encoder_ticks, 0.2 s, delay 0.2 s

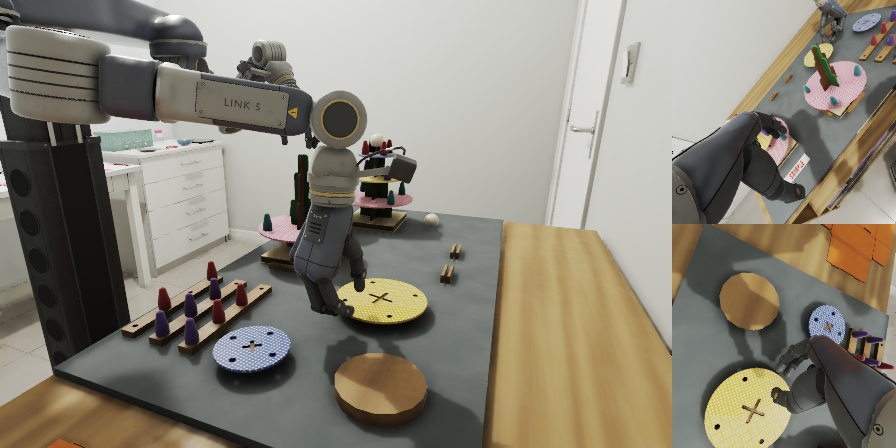R joints 11 83 -96 39 86 -85 138, 640 -117 63, 17 50 -85, -29 -80 -53, 22, tips 15 28 124, 24 66 125, 7 65 125, -10 41 66, -22 40 59. L joints 102 70 -65 130 87 -85 3, 334 308 219, 0 0 -100, -94 33 0, 81, tips 15 1 124, 23 -95 125, 6 -95 125, -10 -41 66, -22 -39 59. Torso joints 562. Base. Camera 822 -595 326, -38 88 -30, 92 39 0
2169,2992,961,2491,3032,1081,3623,22,15,28,124,24,66,125,7,65,125,-10,41,66,-22,40,59,3214,2840,1307,3531,3038,1083,2083,81,15,1,124,23,-95,125,6,-95,125,-10,-41,66,-22,-39,59,562,0,0,2048

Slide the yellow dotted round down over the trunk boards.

2166,2985,961,2484,3028,1088,3622,23,15,29,124,24,66,125,7,65,125,-10,41,66,-21,40,59,3213,2840,1307,3530,3038,1083,2083,81,15,2,124,23,-95,126,5,-95,125,-10,-41,66,-21,-40,59,562,0,0,2048
